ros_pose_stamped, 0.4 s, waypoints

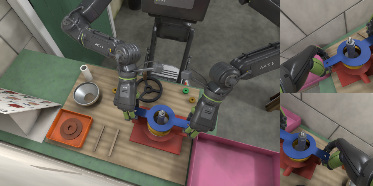R 551 -38 166, 0 17 -99, 100 -1 0, 25, tips 15 26 124, 24 66 125, 7 66 125, -10 43 56, -22 42 51. L 553 162 164, 0 -16 -99, -100 0 0, 25, tips 16 -25 124, 24 -66 125, 6 -65 125, -10 -43 56, -22 -41 51. Base. Camera 778 65 787, -43 -15 -89, -27 96 -3
right_pose: {position: {x: 0.5507, y: -0.0383, z: 0.1655}, orientation: {x: -0.710, y: -0.699, z: -0.060, w: 0.058}}
right_gripper: {position: 0.0252}
right_thumb: {thumb_x: 0.0147, thumb_y: 0.0259, thumb_z: 0.1239}
right_index: {index_x: 0.0236, index_y: 0.0662, index_z: 0.1249}
right_middle: {middle_x: 0.0065, middle_y: 0.0660, middle_z: 0.1250}
right_ring: {ring_x: -0.0100, ring_y: 0.0430, ring_z: 0.0556}
right_little: {little_x: -0.0218, little_y: 0.0418, little_z: 0.0508}
left_pose: {position: {x: 0.5534, y: 0.1617, z: 0.1640}, orientation: {x: 0.704, y: -0.705, z: 0.058, w: 0.057}}
left_gripper: {position: 0.0252}
left_thumb: {thumb_x: 0.0156, thumb_y: -0.0253, thumb_z: 0.1242}
left_index: {index_x: 0.0239, index_y: -0.0656, index_z: 0.1251}
left_middle: {middle_x: 0.0058, middle_y: -0.0654, middle_z: 0.1252}
left_ring: {ring_x: -0.0099, ring_y: -0.0428, ring_z: 0.0557}
left_little: {little_x: -0.0217, little_y: -0.0414, little_z: 0.0509}
base: {forward: 0.0000, left: 0.0000, turn_left: 0.000}

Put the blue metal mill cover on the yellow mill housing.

right_pose: {position: {x: 0.5516, y: -0.0390, z: 0.1547}, orientation: {x: -0.706, y: -0.703, z: -0.063, w: 0.056}}
right_gripper: {position: 0.0105}
right_thumb: {thumb_x: 0.0163, thumb_y: 0.0403, thumb_z: 0.1202}
right_index: {index_x: 0.0229, index_y: 0.0608, index_z: 0.1234}
right_middle: {middle_x: 0.0060, middle_y: 0.0586, middle_z: 0.1224}
right_ring: {ring_x: -0.0103, ring_y: 0.0425, ring_z: 0.0557}
right_little: {little_x: -0.0214, little_y: 0.0418, little_z: 0.0507}
left_pose: {position: {x: 0.5540, y: 0.1610, z: 0.1573}, orientation: {x: 0.704, y: -0.706, z: 0.060, w: 0.054}}
left_gripper: {position: 0.0105}
left_thumb: {thumb_x: 0.0181, thumb_y: -0.0413, thumb_z: 0.1202}
left_index: {index_x: 0.0225, index_y: -0.0597, index_z: 0.1233}
left_middle: {middle_x: 0.0055, middle_y: -0.0555, middle_z: 0.1213}
left_ring: {ring_x: -0.0102, ring_y: -0.0422, ring_z: 0.0558}
left_little: {little_x: -0.0213, little_y: -0.0414, little_z: 0.0509}
base: {forward: -0.0001, left: -0.0001, turn_left: 0.000}
